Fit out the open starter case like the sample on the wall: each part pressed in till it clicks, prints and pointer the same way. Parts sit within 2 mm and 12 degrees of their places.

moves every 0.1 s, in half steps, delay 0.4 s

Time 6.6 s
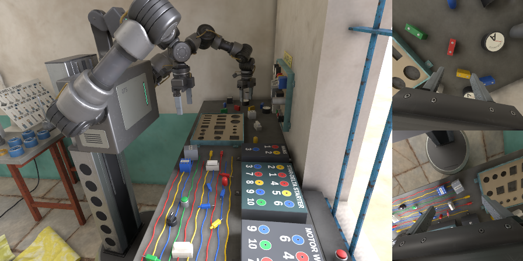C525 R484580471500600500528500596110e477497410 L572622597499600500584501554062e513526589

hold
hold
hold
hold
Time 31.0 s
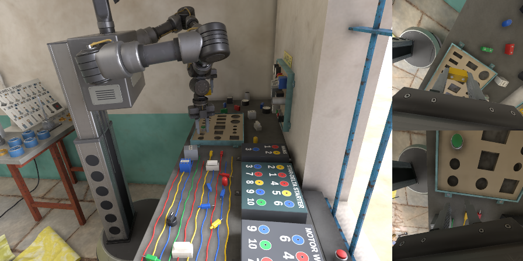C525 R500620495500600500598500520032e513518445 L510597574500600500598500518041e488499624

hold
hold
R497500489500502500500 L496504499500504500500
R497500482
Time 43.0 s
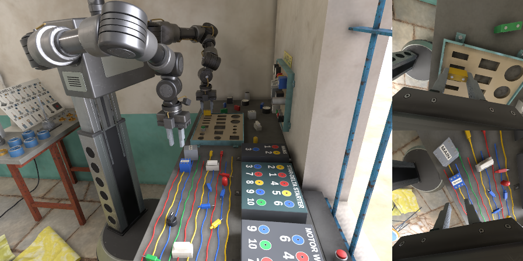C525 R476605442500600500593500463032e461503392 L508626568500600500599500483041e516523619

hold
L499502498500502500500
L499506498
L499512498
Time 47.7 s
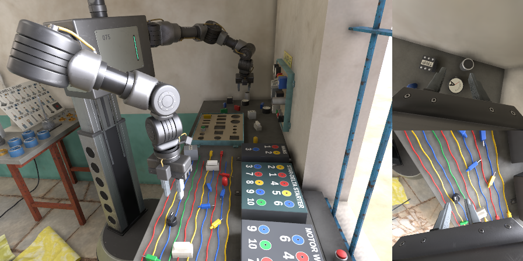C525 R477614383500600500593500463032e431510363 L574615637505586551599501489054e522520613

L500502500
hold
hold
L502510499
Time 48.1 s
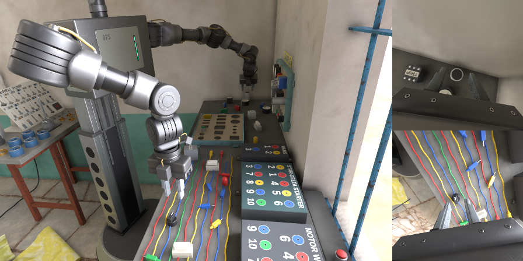C525 R477614383500600500593500463032e431510363 L580618643506583555599500489054e526525606

L502520499502500499500
L501530498
L499536498
L499534498
L501526502500500500468
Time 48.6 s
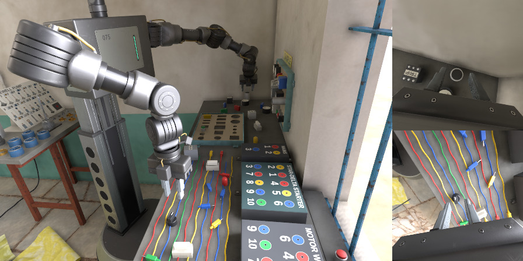C525 R477614383500600500593500463032e431510363 L580618643506583555599500489054e526526606

L500514500
hold
hold
hold
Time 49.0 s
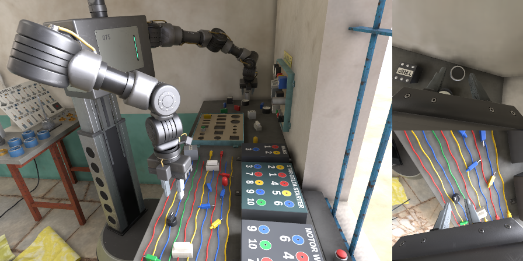C525 R477615383500600500593500463032e431510363 L580625642506583556599500489054e527531602

hold
hold
hold
L500496500
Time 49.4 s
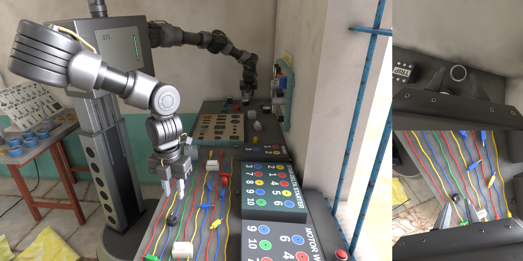C525 R477614383500600500593500463032e431510363 L580627642506583556599500489054e527532601

L500484500
L499466498
L494444487
L487432470
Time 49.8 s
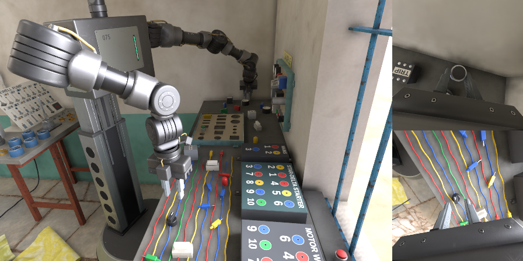C525 R477614383500600500593500463032e431510363 L580627642506583556599500489032e527532601

L471450438
L455478407
L447496384500502500500e503484497
L446500376e516490476
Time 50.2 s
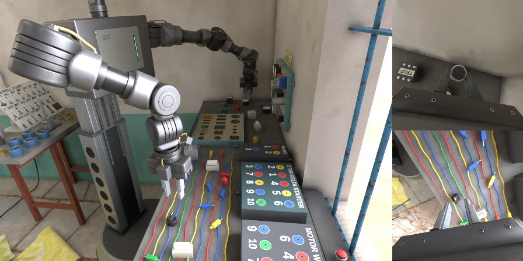C525 R477614383500600500593500463032e431510363 L580621641506583556599500489032e526527604

L444502375e529486456
L441502373e536486439
L441500372501502502500e542478423
L441502372e544472410
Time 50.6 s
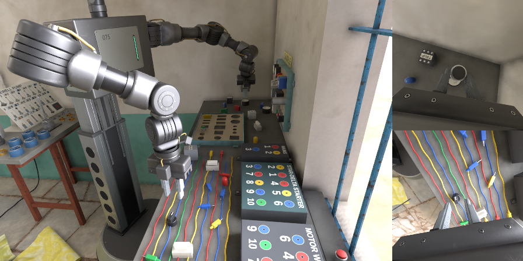C525 R477614383500600500593500463032e432509363 L571614622508583556599499488032e526520607

L442502375e542474398
L442500375e539480386
L441500373501500502500e534480375
L439502374e528484369
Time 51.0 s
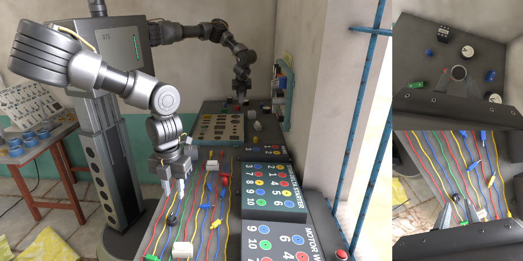C525 R477614383500600500593500463032e431509363 L562614600508583556599499487032e531518598

L439502374501502502500e516484359
L441502373e508494366
L441500373e497494363
L442500375e487496366
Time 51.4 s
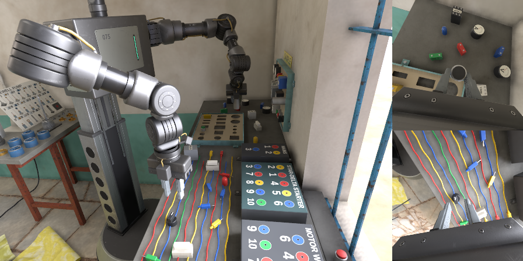C525 R477614383500600500593500463032e431509363 L550614575509583556599499486032e539513576

L442500375498502501500e477492367
L442502375e467492368
L444500377500502500500e460498374
L444502377e450498375
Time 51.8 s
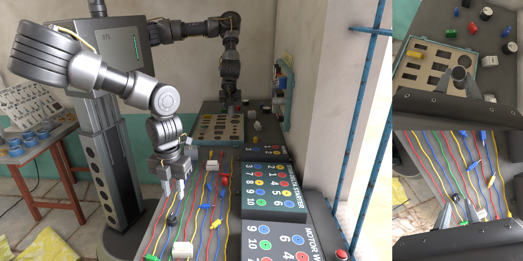C525 R477615383500600500593500463032e431509363 L539615550509583556599500485032e540512549

L447508386e445500385
L453516399500502500500e446512401
L470524434
L483528465
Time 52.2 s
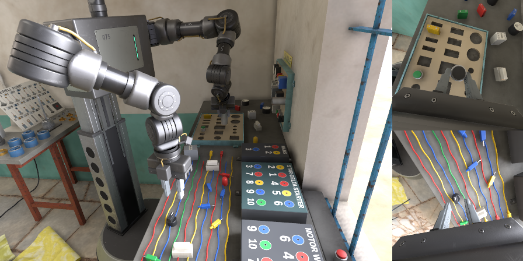C525 R477614383500600500593500463032e432509363 L527615525509583555599500484032e534510522

L497522490
L502512499
hold
hold
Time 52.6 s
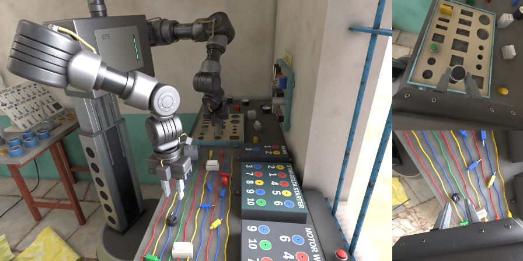C525 R477615383500600500593500463032e431509363 L518617505510582556599500483032e524513503

hold
L500502500
L500506500
L500512500
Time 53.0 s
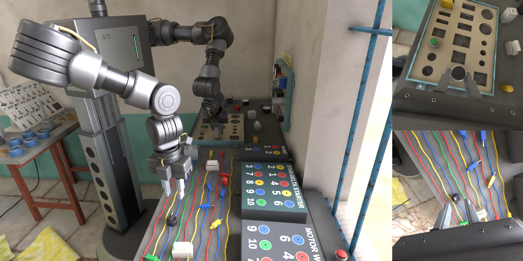C525 R477614383500600500593500463032e432509363 L518621504510583555599500483032e523516501

L500516500
L500524500
L500532500
L501532502
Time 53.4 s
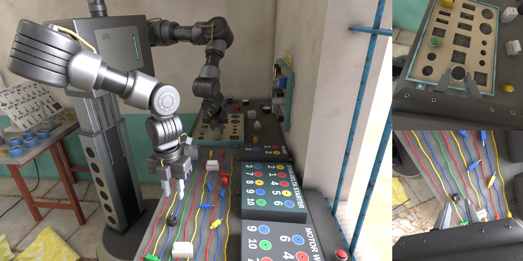C525 R477615383500600500593500463032e431509363 L518621504510583556599500483032e523516501

L502526501
L502514499
L502502499
L502500499
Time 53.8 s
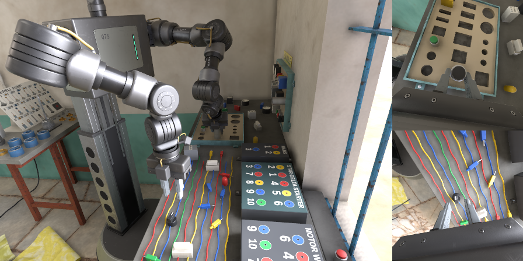C525 R476614383500600500593500463032e431509363 L517624504510582557599499483032e522519500

hold
L500500500
hold
hold
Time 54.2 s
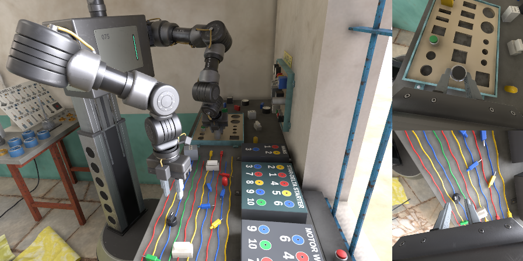C525 R477615383500600500593500463032e432510363 L518624504510582557599500483032e522520500

L500500500498500501511
hold
hold
hold
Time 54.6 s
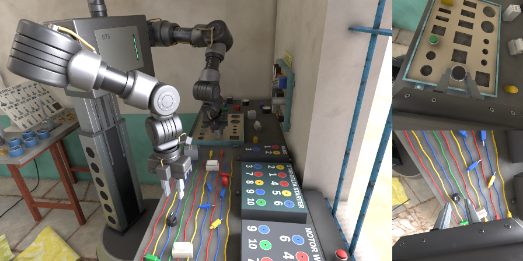C525 R477614383500600500593500463032e431509363 L518624504510582556599500483032e522519501

L500492500
L500478500
L496460493501506502500
L485446479500518506500e492448486
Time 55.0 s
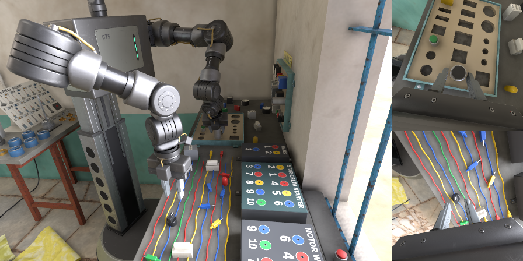C525 R477614383500600500593500463032e431509363 L518624504510583555599500483043e523519501

R498500501 L470450455500538515521
L453472426499560523500
L439494408497576530500
L432502397491582534500
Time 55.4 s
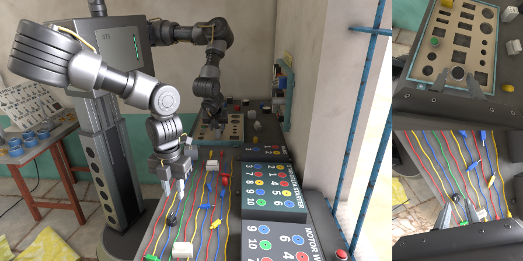C525 R477615383500600500593500463032e431509363 L517620503510583555598500482043e523515501

L429504394486582536500
L429504394479582535500e477492478
L427506395474582537500e497512497
L426508391470580538500e508520506
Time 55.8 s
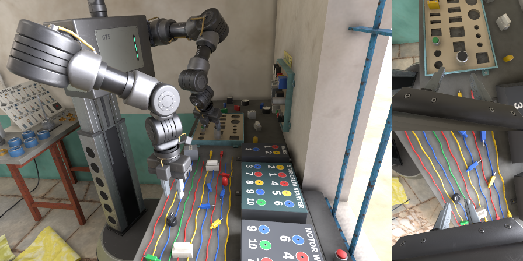C525 R477615383500600500593500463032e431510363 L509613491517586549584513447064e516508492

Re500502500 L430522398469572536500e514538511
Re502502499 L438546410469560530500e517564514
L453556435475544522500e516580518
L475548466485524513500e511568516
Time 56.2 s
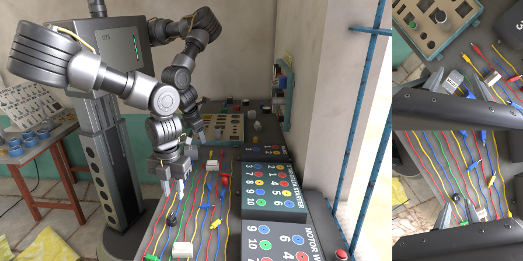C525 R477615383500600500593500463032e431510363 L494614469517595527537519409064e510508486

L490532488493508506500
L499516498
L500508500498500501500
hold
